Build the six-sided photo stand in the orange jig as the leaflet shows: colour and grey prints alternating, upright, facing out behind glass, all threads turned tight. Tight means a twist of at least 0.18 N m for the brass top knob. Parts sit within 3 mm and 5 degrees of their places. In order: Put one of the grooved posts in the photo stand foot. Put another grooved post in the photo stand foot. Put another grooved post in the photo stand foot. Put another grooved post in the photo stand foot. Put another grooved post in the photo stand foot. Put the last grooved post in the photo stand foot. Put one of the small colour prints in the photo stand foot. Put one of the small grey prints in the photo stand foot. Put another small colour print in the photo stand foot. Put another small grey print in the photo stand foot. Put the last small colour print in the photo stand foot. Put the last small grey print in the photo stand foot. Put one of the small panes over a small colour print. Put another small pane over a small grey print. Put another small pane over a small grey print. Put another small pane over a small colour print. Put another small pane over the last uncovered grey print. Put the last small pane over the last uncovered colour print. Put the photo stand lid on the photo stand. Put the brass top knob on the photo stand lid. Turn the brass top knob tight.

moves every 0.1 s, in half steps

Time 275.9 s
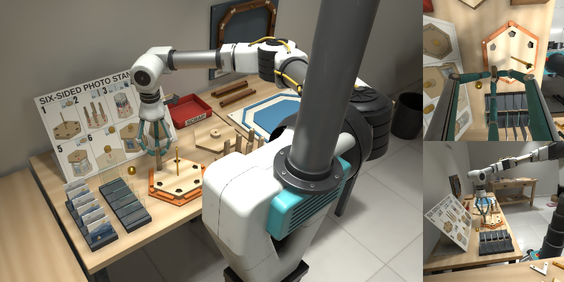C540 R460707483504600499505499400017t500486699i513508700m488507699e545617471

Ri503501500m497502500
Rt500498500i503502500m497502500
R500490496t500498501i502501500m497502500
R500464496500502500500t500498501
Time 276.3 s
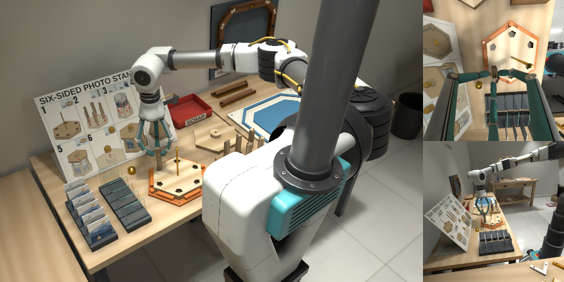C540 R460706483504600499505499400024t500483699i517510700m484509699e545617471

R504432498500506500500
R524400505500512502500t500499500
R553390512500520502500
R597416522500528502500
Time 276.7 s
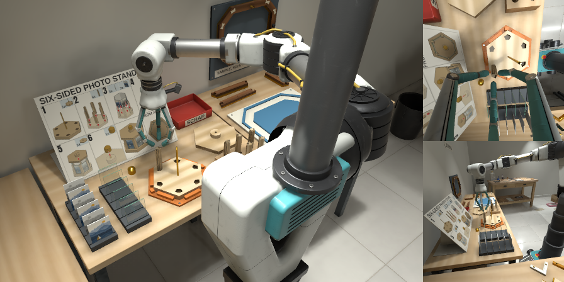C540 R463694483503600499500499400025t500481699i517510700m484510699e549611473

R631454528500532502500
R656494533500536502500
R664516535500536502500e656494493
R666530534502536502500
